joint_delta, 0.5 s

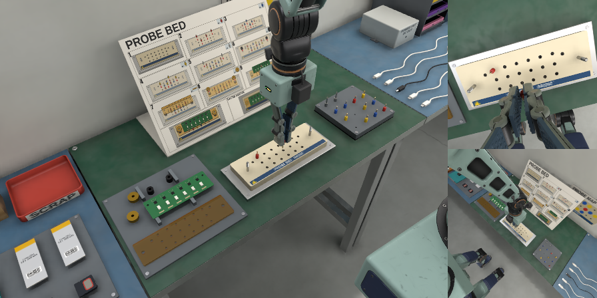R joints -16 35 -15 119 18 28 -16, 447 18 106, 0 -1 -100, 6 -100 1, 6. Torso joints 425. Base. Camera -8 411 690, 61 -32 -72, -51 -86 -5

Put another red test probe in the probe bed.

R490539524498519462513494 B500500500
